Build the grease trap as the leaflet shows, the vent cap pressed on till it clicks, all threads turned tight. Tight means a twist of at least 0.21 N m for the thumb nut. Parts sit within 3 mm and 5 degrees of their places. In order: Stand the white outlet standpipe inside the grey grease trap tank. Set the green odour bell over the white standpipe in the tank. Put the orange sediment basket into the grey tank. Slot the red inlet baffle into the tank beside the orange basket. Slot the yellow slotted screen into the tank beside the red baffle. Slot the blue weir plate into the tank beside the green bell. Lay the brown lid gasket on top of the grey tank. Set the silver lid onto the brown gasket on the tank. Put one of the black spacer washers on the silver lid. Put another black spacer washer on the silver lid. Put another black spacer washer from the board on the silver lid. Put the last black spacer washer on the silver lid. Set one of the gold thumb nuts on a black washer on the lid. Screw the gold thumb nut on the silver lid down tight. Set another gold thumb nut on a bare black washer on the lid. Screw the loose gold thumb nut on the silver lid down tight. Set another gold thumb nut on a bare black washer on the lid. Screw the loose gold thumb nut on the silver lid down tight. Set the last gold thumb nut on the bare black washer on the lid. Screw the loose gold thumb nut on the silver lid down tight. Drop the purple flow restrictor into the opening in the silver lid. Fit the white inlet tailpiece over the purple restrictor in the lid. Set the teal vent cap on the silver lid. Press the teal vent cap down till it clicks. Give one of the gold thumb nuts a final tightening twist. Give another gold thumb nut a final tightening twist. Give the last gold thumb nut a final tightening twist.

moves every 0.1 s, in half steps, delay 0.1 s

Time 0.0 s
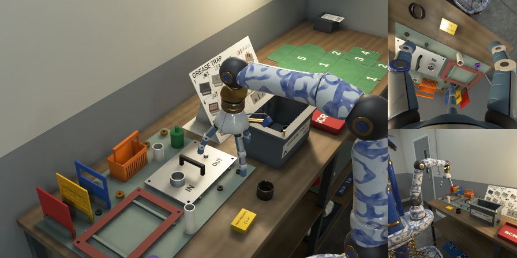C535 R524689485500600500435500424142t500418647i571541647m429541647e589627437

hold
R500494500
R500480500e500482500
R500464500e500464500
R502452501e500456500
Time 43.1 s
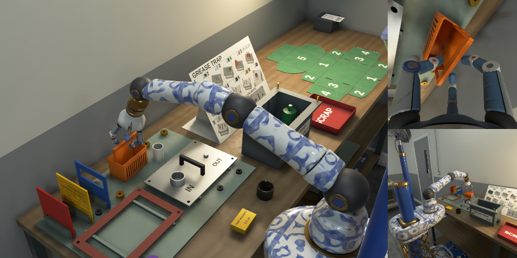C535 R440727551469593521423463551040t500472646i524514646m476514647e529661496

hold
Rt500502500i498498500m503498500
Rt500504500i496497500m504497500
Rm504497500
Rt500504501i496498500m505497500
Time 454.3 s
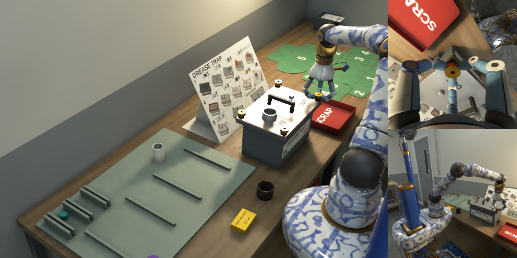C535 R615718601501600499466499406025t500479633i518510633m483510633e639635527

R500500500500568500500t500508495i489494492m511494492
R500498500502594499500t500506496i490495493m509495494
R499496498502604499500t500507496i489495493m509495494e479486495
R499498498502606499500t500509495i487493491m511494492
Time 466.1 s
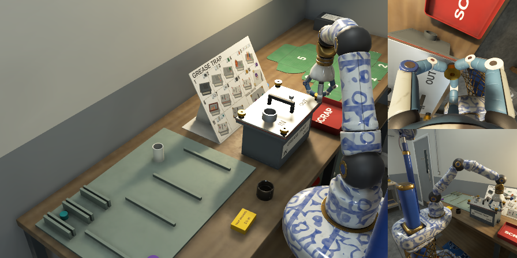C535 R615719602500600498570499429022t500481630i518503630m485514631e607627527

R499500498500496500500i500501500m499500500
R499500498500486500500t500498500i500502500m498499500
R499500498500460500500t500498500i501502500m497499500
R499500498500428500500t500497500i502503500m496500500
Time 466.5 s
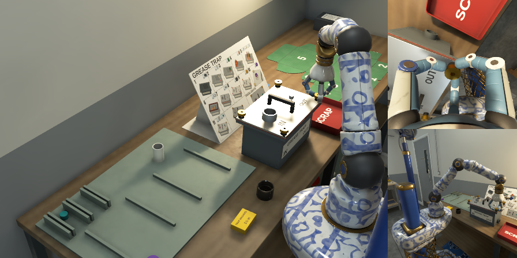C535 R615719601500600499574499433026t500480630i520503630m484516631e607627526

R500500500500432500500t500497500i502503500m496501500
R500500500500466500500i502502499m498501500
Rt500498501i502504501m498500501e510500500
Rt500498502i501505502m498499501
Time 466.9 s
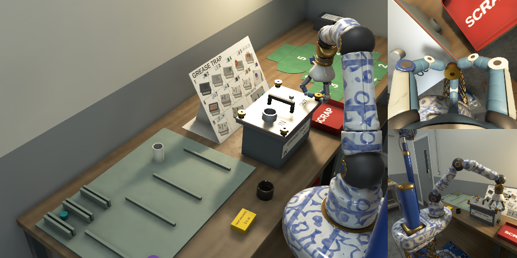C535 R615719601501600499595499468032t500476630i522506630m480516631e609627526

R503498500t500498502i500505502m498498501
Rt500499501i500504501
R500482500t500495501i504505501m495501501
R500454500t500495500
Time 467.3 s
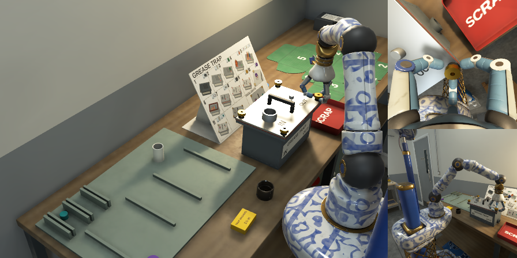C535 R615719601501600499595499468035t500474632i523511632m478514632e610627526

R490432490500498500500
R476422476500494500500m498501500
R456440455500488500500
R437474434498482501500
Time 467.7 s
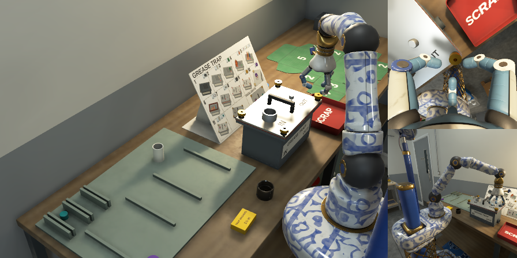C535 R613706599501600499595499469045t500469632i527515632m474515633e609623521

R424494423498478501500
R421498419500478500500
R421500419499478498500
R421500419497478500500
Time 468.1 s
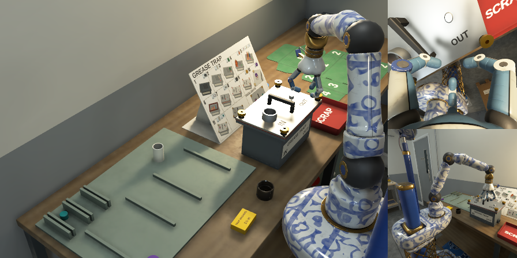C535 R597702583501600500599499484045t500469632i527515632m473516633e606615506

R422500420498480501500
R422500420498480501500
R422500420498478501500
R421500419498478501500
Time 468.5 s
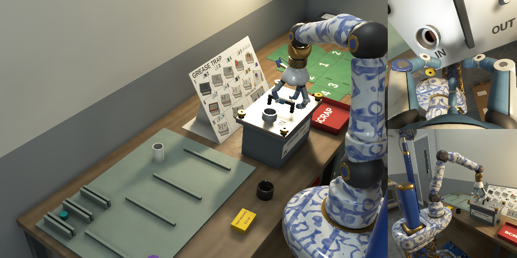C535 R580702566501600500600499500046t500469632i527515632m473516633e604611494

R421500419498478501500
R422500420498478501500
R422500420498478501500
R421498419498480501500
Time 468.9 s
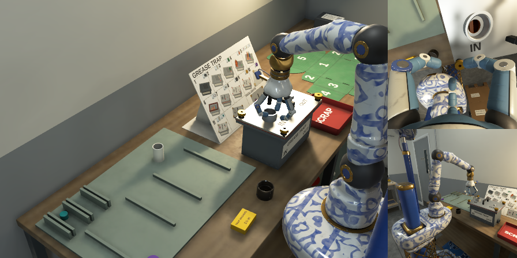C535 R563703548501600500599499517046t500469632i527515632m473516633e604609485

R420498417498480501500
R421500419498478501500
R422500420498478501500
R421500419497478502500
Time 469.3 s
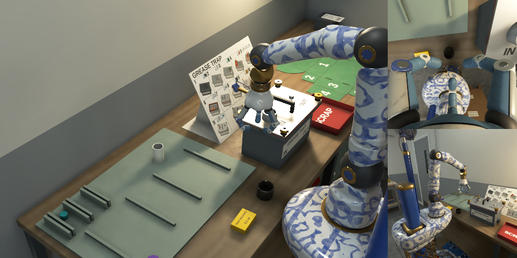C535 R546702531501600500595499532046t500469632i527515632m473516633e603609481

R422500420497478502500
R422500420498480501500
R422500420498480501500
R422500420500478503500
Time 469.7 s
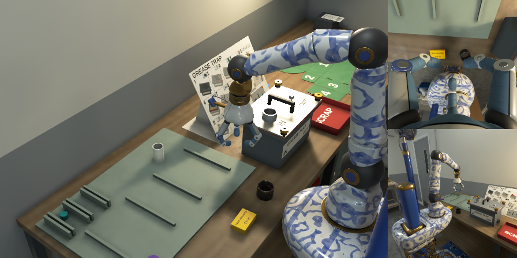C535 R529703513501600500588499547046t500469632i527515632m473516633e598610482

R423508422500478503500e456512524
R422520420498480501500
R427534427498480501500
R430548427500480503500
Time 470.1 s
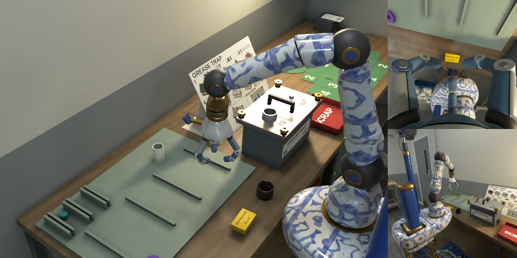C535 R513705496501600500579499561046t500469632i527515632m473516633e587612486

R433558432500482503500
R435562435498484501500
R435564435498482501500
R435564435500482503500
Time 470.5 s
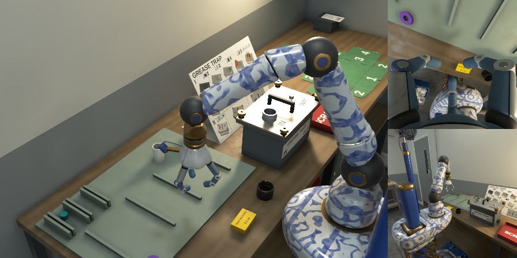C535 R498716480501600500570499571046t500469632i527515632m473516633e570620489

R436566437500482503500e424556492
R436566437500484503500e426560488
R436564437500484503500e426564478
R436564437500482503500e431568471
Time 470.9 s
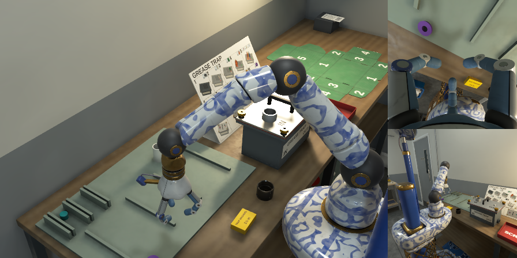C535 R484731466501600500560500580046t500469632i527515632m473516633e553632487

R436566437500482503500e434576465
R439566440501484502500e439580462
R453564457501488502500
R476560480500494503500
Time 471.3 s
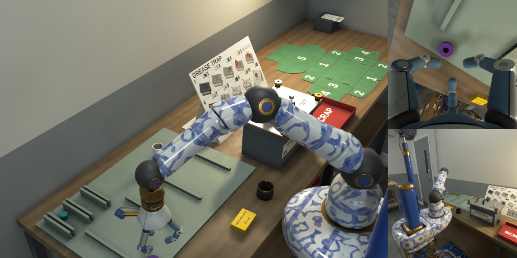C535 R470744452501600500549499587046t500469632i527515632m473516633e539649480

R493542497
R498518504
R500504503
hold
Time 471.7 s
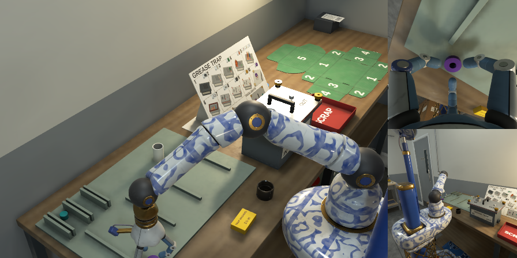C535 R467753449500600500547500588046t500469632i527515632m473516633e535655477

hold
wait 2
R503504500
R504508502
R504508502500498500500
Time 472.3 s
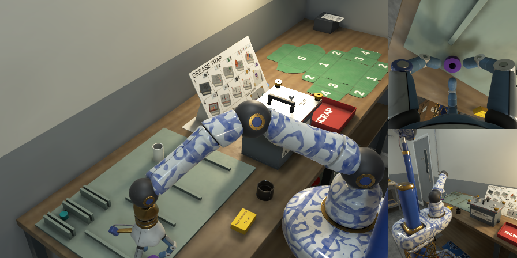C535 R467754449500600500547500588046t500469632i527515632m473516633e535655477

R504508502
R504510499
R504510499
R504510499
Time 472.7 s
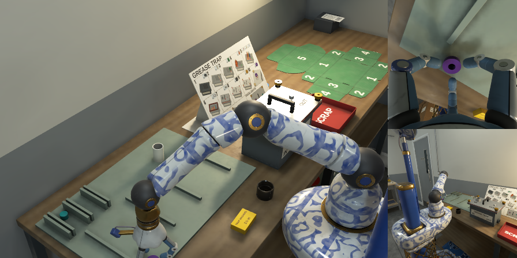C535 R468756449500600500546500589046t500469632i527515632m473516633e535655478

R504508502
R503508500
R501508502
R500508500
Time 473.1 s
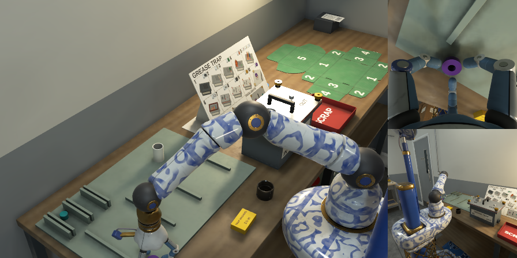C535 R469758449500600500546500589046t500469632i527515632m473516633e534656478

R500508500
R500508500
R500508500
R500506500
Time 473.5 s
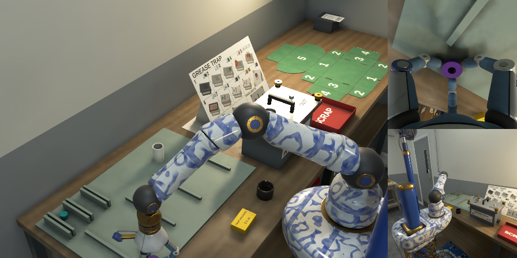C535 R469760449500600500546500589046t500469632i527515632m473516633e534657477

R500500500
Ri500501500
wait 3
Rm499499500
hold
R500496500
R500492500
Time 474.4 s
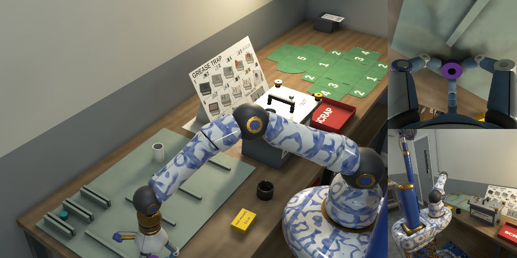C535 R469760449500600500546500589046t500469632i527516632m473515632e534657477

hold
R501496502m500501500
hold
hold
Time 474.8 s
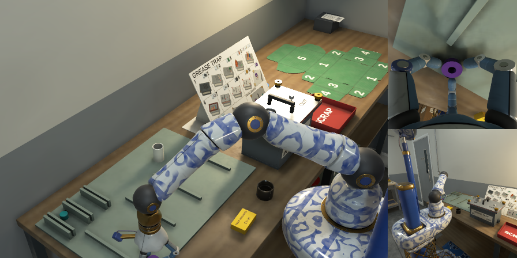C535 R469759449500600500546500589046t500469632i527516632m473515632e534657477

R500500500t500499500
Rt500504500i496497500m504498500
Rt500504500
Ri496497500m504498500
Rt500505500i496498500m504498500
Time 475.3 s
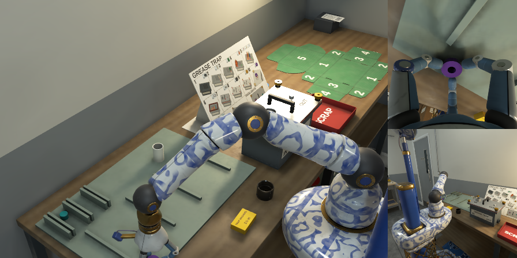C535 R469759449500600500546500589039t500472632i524513632m476514632e534656477

Rt500501500i499500500m500499500
Rt500504498i494497497m506496497
Rt500509495i487492492m513492492
Rt500514492i482489487m519489487
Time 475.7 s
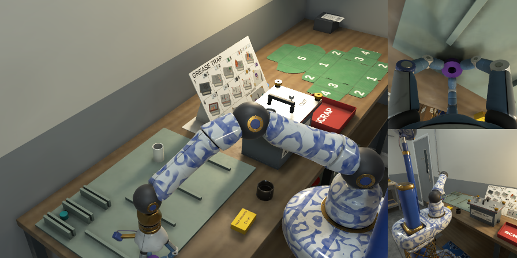C535 R469759449500600500546500589034t500475632i521512632m478512632e534656477

Ri483490488m517491488
Rt500513493i484490489m516491490
Rt500512494i485491490m515492491
Rt500511494
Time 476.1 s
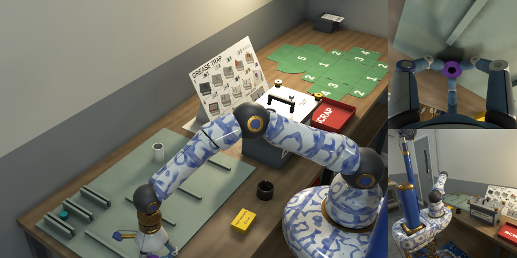C535 R469759449500600500546500589032t500475632i520512631m479512631e534656477

Ri486492491m513493492
Rt500510494i487492492m513493493
Ri488492492m512493493
Rt500509495i488492493
Rm511494494
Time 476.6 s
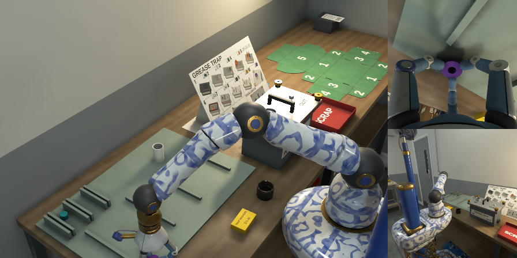C535 R469759449500600500546500589032t500475632i521512632m479512631e534656477

Ri489493493
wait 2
R502478503
R507456510500498500500
R524440527500494500500
R537432545500492500500
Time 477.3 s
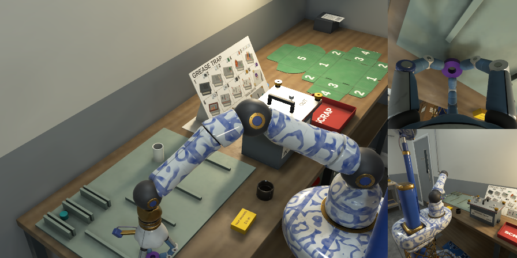C535 R470755450500600500545500589032t500475632i521512632m479512631e536653478

R545428557500492500500
R548426562500490497500m510494495
R550424560500490497500e560440541
R548424559500490497500e562444537
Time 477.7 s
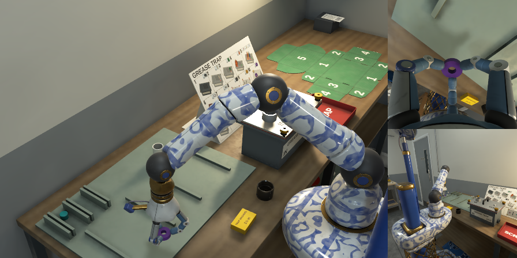C535 R478740461499600500540500592032t500475632i521512632m479512631e546639486

R548424562500490497500e565448530
R548424562499490498500e568450523
R547426560499490498500e569454518
R550424560500490497500e568458513
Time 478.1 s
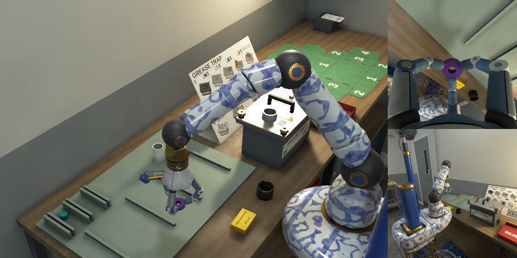C535 R488724474499600500533501594032t500475632i521512632m479512631e561627492

R550426560500490497500
R550430565500490497500t500508495i490492493
R554444570500488497500
R558458576500488500500
